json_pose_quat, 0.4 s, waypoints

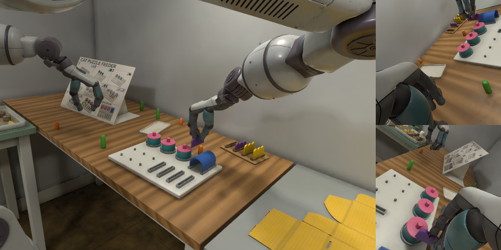R 572 -201 107, 2 6 -100, 22 97 6, 1, tips 21 46 152, 33 67 154, 8 68 154. L 482 277 135, 1 0 -100, -76 65 0, 30, tips 22 -33 153, 34 -83 155, 9 -84 154. Base. Camera -222 -571 473, 83 44 -35, 49 -87 8
{"right": {"position": [0.572, -0.201, 0.107], "rotation": [0.009, 0.113, 0.993, 0.029], "gripper": 0.001, "thumb": [0.021, 0.046, 0.152], "index": [0.033, 0.067, 0.154], "middle": [0.008, 0.068, 0.154]}, "left": {"position": [0.482, 0.277, 0.135], "rotation": [0.005, -0.420, 0.907, 0.000], "gripper": 0.030, "thumb": [0.022, -0.033, 0.153], "index": [0.034, -0.083, 0.155], "middle": [0.009, -0.084, 0.154]}, "base": [0.000, 0.000, 0.000]}

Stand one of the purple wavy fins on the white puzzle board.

{"right": {"position": [0.448, -0.208, 0.100], "rotation": [0.006, 0.086, 0.996, 0.028], "gripper": 0.000, "thumb": [0.023, 0.060, 0.148], "index": [0.032, 0.059, 0.151], "middle": [0.008, 0.061, 0.150]}}
